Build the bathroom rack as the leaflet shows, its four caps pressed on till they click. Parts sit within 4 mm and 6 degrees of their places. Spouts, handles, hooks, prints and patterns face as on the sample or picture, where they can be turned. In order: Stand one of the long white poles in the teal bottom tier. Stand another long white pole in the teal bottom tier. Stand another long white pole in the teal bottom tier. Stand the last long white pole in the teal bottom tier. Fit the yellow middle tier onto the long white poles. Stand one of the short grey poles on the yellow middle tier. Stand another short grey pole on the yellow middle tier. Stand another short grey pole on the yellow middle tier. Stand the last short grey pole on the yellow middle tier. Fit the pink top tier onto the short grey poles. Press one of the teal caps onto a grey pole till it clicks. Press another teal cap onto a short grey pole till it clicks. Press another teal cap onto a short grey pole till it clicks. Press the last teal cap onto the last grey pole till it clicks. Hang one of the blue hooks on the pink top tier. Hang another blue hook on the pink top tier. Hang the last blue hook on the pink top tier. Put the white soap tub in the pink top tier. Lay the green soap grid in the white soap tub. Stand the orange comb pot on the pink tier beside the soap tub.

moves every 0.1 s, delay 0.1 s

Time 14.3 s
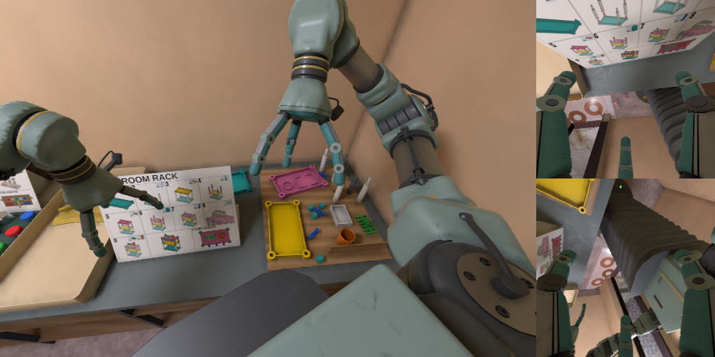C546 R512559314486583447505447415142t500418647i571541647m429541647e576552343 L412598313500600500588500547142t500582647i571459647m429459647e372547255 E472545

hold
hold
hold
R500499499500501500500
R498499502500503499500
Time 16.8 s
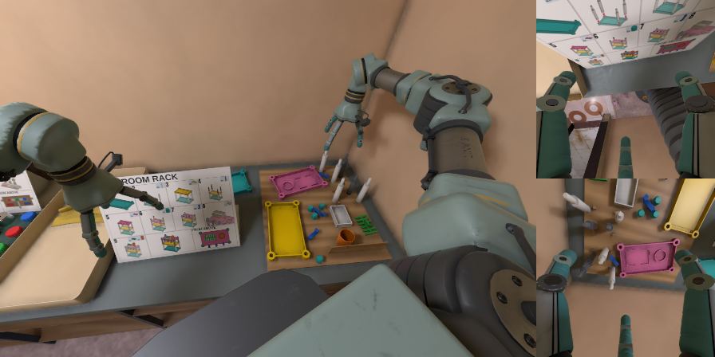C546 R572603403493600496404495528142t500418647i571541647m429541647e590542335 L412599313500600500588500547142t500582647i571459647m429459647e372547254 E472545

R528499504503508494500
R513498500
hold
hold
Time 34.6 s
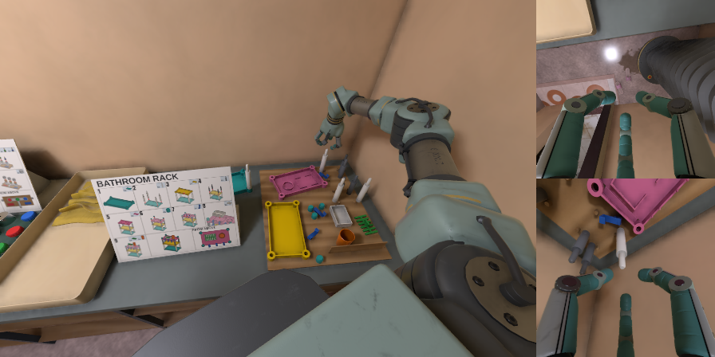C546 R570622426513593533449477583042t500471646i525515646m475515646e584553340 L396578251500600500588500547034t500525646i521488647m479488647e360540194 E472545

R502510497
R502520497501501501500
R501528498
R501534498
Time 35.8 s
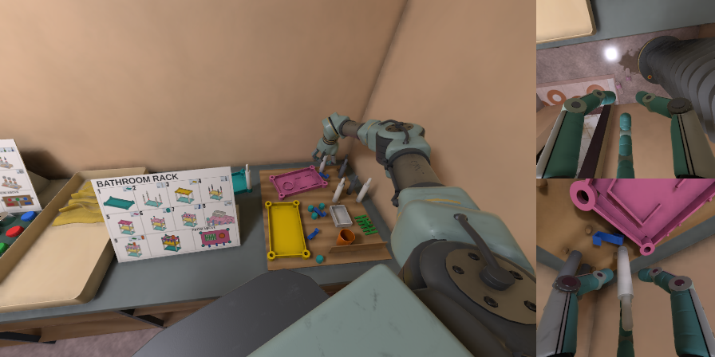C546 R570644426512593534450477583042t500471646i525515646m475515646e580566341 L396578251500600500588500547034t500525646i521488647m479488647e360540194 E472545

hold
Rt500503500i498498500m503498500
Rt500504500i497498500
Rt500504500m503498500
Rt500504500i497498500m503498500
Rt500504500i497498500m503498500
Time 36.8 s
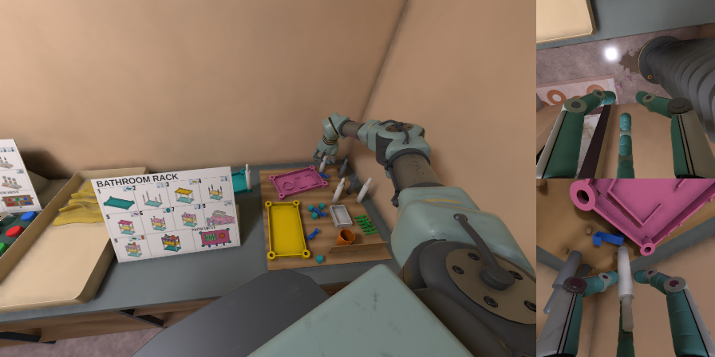C546 R570644426512593534450477583027t500479646i519511646m481511646e580566341 L396578251500600500588500547034t500525646i521488647m479488647e360540194 E472545

Rt500504500i497498500m504498500
Rt500504500i497498500m504498500
Rt500501500i499500500m500499500
Rt500504498i494496497m506496497
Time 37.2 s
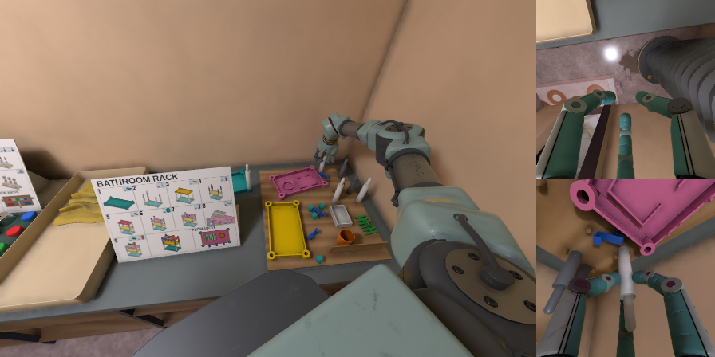C546 R570644426512593534450477583020t500483647i517510647m484510647e580566341 L396578251500600500588500547034t500525646i521488647m479488647e360540194 E472545

Rt500509495i488493493m512492492
R500497499t500512493i484491491m516490490
R500492499t500512494m515492492
R500484498
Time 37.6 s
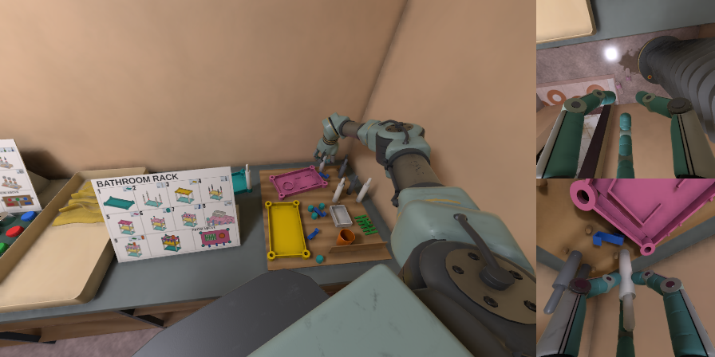C546 R570644426512593534450477583017t500484646i516509646m486508645e580566341 L396578251500600500588500547034t500525646i521488647m479488647e360540194 E472545

R499472497t500511495m514493493
R497461495
R493449492
R491442488
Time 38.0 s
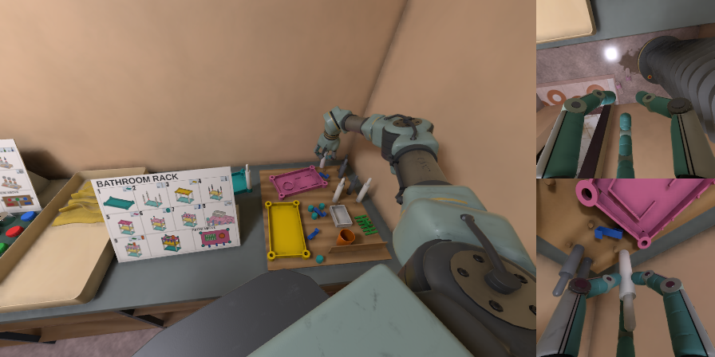C546 R570637425512593534450476583017t500485646i515509646m486508645e582561340 L396578251500600500588500547034t500525646i521488647m479488647e360540194 E472545

R487438485e512465494
R486438483e509464495
R484439481e507468495
R483440480e505472495
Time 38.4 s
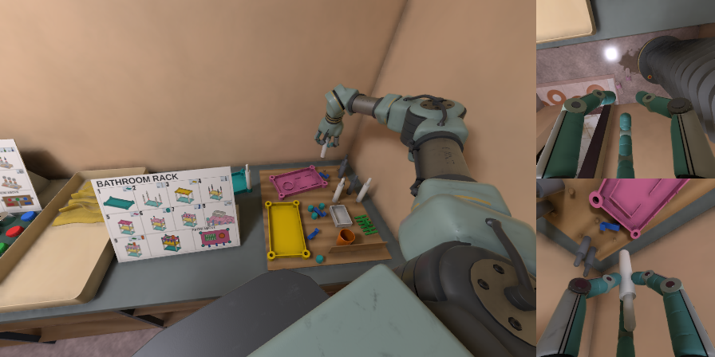C546 R566616421512593534450476583017t500485646i515509646m486508645e588549338 L396578251500600500588500547034t500525646i521488647m479488647e360540194 E472545

R482440479e502473496
R481440479e499471496
R480441478e497470496
R479442477
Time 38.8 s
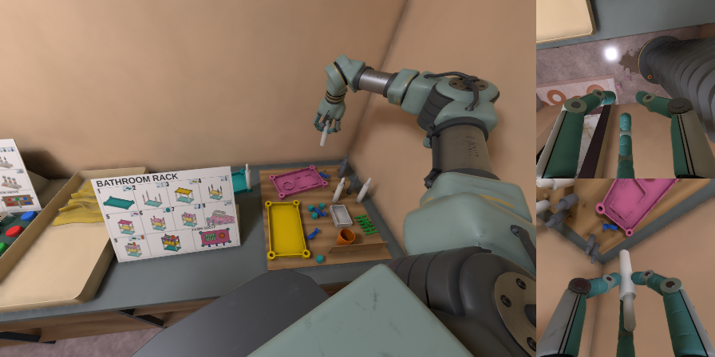C546 R559595415512593534450476583017t500485646i515509646m486508645e591538335 L396578251500600500588500547034t500525646i521488647m479488647e360540194 E472545

R478444475
R476446474
R474452472
R474457472
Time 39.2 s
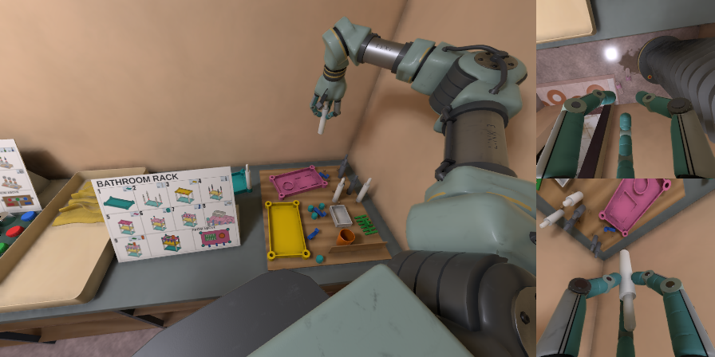C546 R551575406512593534450476583017t500485646i515509646m486508645e590529333 L396578251500600500588500547034t500525646i521488647m479488647e360540194 E472545

R476468472
R478477475
R483486480
R487492485
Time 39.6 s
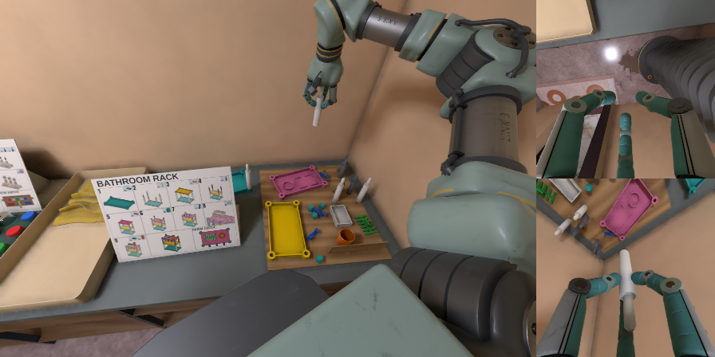C546 R542563397513593534450476583017t500485646i515509646m486508645e588521332 L396578251500600500588500547034t500525646i521488647m479488647e360540194 E472545

R493496491
hold
hold
Ri485491492m513493494
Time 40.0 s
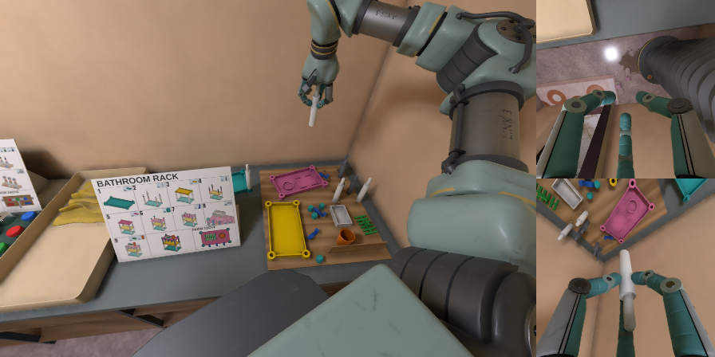C546 R539561394513593534450476583017t500485646i515509646m486508645e587520332 L396578251500600500588500547034t500525646i521488647m479488647e360540194 E472545

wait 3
R501499499
hold
hold
R501499499 B500501503
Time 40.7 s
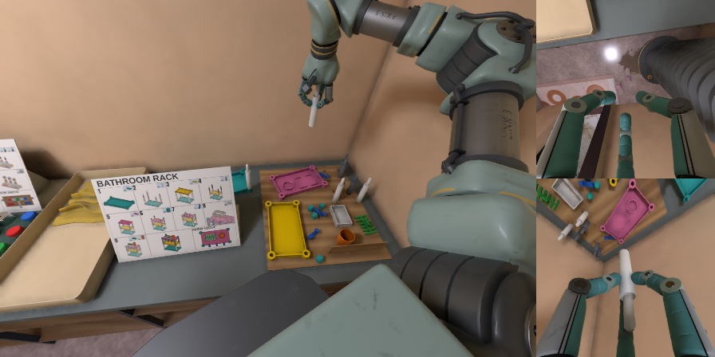C546 R539561394512593534450476583017t500485646i516509646m486508646e587520332 L396578251500600500588500547034t500525646i521488647m479488647e360540194 E472545

B500502512
B499505526
B499507540
B498510552
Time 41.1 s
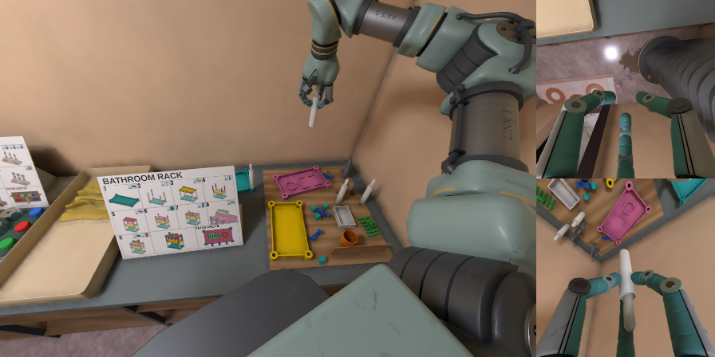C546 R539562394512593534450476583017t500485646i515509646m486508646e586520331 L396578251500600500588500547034t500525646i521488647m479488647e359540194 E472545

B498512563
B497514571
B497514576
B496515579
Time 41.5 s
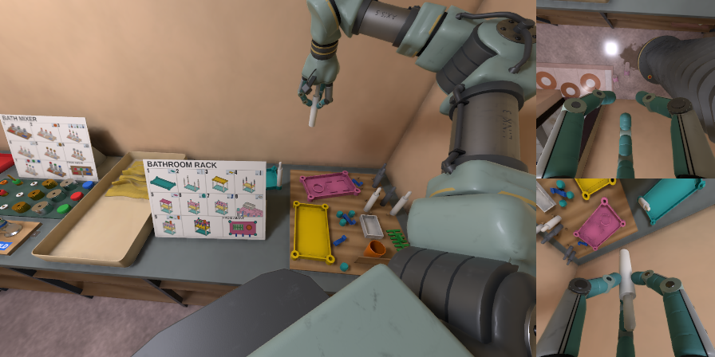C546 R539561394512593534450477583017t500485646i515509646m486508646e587520331 L396578251500600500588500547034t500525646i521488647m479488647e360540194 E472545

B496515580
B497514577
B497513572
B498512564
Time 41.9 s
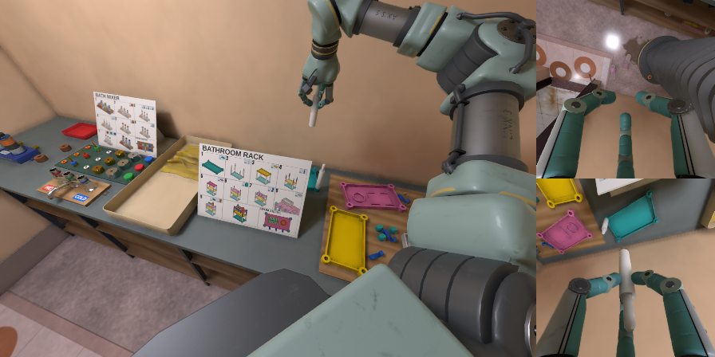C546 R539561394513593534450477583017t500485646i516509646m486508646e587520332 L396578251500600500588500547034t500525646i521488647m479488647e360540194 E472545

B498510554
B499507542
B499505529
B499503515
